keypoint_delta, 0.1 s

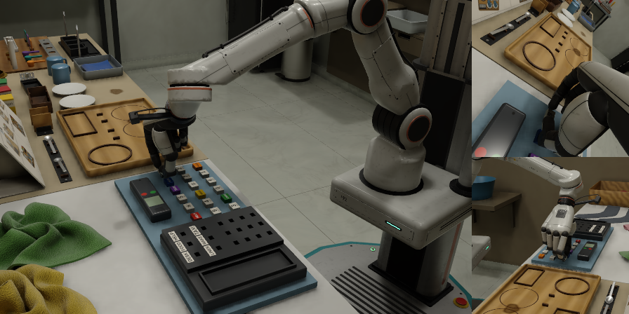R -162 625 1094, 0 100 0, -45 0 89, 5, tips 25 46 155, 25 85 157, 9 62 98, -14 57 88, -30 57 79. Camera 655, 1 47 88, 100 -2 0

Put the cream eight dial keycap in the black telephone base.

R510470487498500505503500496t501506498i501494498m500500496r500501496l500501497
